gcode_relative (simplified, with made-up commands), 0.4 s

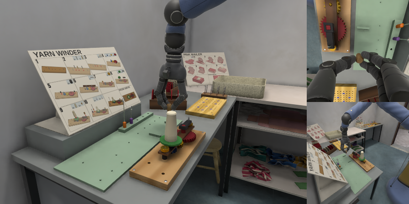R 571 -783 115, 4 -1 -100, 99 -10 4, 10, tips 0 -16 176, 15 18 177, -15 16 178. Base. Camera 320 -14 373, 38 -88 -29, -92 -39 0

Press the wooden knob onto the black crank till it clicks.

G91 G1 X-66.6 Y28.6 Z19.4 A0.0 B0.0 C0.0 S0.0
